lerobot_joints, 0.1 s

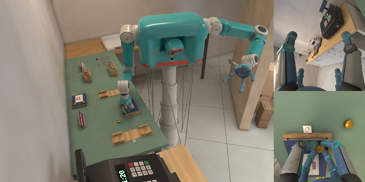R joints -19 4 4 122 6 -103 113, 230 -341 41, 1 -1 -100, -49 -87 0, 14, tips 0 -13 122, 13 0 122, 0 15 122, -14 0 122. L joints -6 77 -17 127 39 3 95, 428 291 355, 76 -64 -11, -63 -69 -36, 126, tips 0 73 123, 73 0 123, 0 -73 123, -73 0 123. Torso joints 648. Base. Camera 1312 -233 964, -82 -2 -57, 4 100 -8
{"right_j1.pos": -18.8, "right_j2.pos": 4.3, "right_j3.pos": 3.6, "right_j4.pos": 121.7, "right_j5.pos": 6.0, "right_j6.pos": -103.1, "right_j7.pos": 113.3, "right_grip.pos": 11, "right_thumb_x.pos": 0.0, "right_thumb_y.pos": -12.5, "right_thumb_z.pos": 121.8, "right_index_x.pos": 12.9, "right_index_y.pos": 0.0, "right_index_z.pos": 122.1, "right_middle_x.pos": 0.0, "right_middle_y.pos": 14.5, "right_middle_z.pos": 122.0, "right_ring_x.pos": -14.2, "right_ring_y.pos": 0.0, "right_ring_z.pos": 121.6, "left_j1.pos": -5.7, "left_j2.pos": 77.0, "left_j3.pos": -16.8, "left_j4.pos": 127.3, "left_j5.pos": 39.2, "left_j6.pos": 3.1, "left_j7.pos": 95.5, "left_grip.pos": 100, "left_thumb_x.pos": 0.0, "left_thumb_y.pos": 72.7, "left_thumb_z.pos": 123.1, "left_index_x.pos": 72.8, "left_index_y.pos": 0.0, "left_index_z.pos": 123.1, "left_middle_x.pos": 0.0, "left_middle_y.pos": -72.8, "left_middle_z.pos": 123.1, "left_ring_x.pos": -72.8, "left_ring_y.pos": 0.0, "left_ring_z.pos": 123.1, "t1.pos": 648.3, "forward.pos": 0.0, "left.pos": 0.0, "turn_left.pos": 0.0}

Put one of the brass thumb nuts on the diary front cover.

{"right_j1.pos": -18.0, "right_j2.pos": -4.8, "right_j3.pos": 9.6, "right_j4.pos": 121.4, "right_j5.pos": -1.0, "right_j6.pos": -103.0, "right_j7.pos": 130.3, "right_grip.pos": 0, "right_thumb_x.pos": 0.0, "right_thumb_y.pos": 1.9, "right_thumb_z.pos": 113.3, "right_index_x.pos": -7.3, "right_index_y.pos": 0.0, "right_index_z.pos": 109.9, "right_middle_x.pos": -2.0, "right_middle_y.pos": -6.5, "right_middle_z.pos": 110.0, "right_ring_x.pos": 6.5, "right_ring_y.pos": 0.0, "right_ring_z.pos": 108.9, "left_j1.pos": -5.6, "left_j2.pos": 77.0, "left_j3.pos": -16.8, "left_j4.pos": 127.3, "left_j5.pos": 39.2, "left_j6.pos": 3.1, "left_j7.pos": 95.5, "left_grip.pos": 100, "left_thumb_x.pos": 0.0, "left_thumb_y.pos": 72.7, "left_thumb_z.pos": 123.1, "left_index_x.pos": 72.8, "left_index_y.pos": 0.0, "left_index_z.pos": 123.1, "left_middle_x.pos": 0.0, "left_middle_y.pos": -72.8, "left_middle_z.pos": 123.1, "left_ring_x.pos": -72.8, "left_ring_y.pos": 0.0, "left_ring_z.pos": 123.1, "t1.pos": 648.0, "forward.pos": 0.1, "left.pos": 0.0, "turn_left.pos": 0.0}
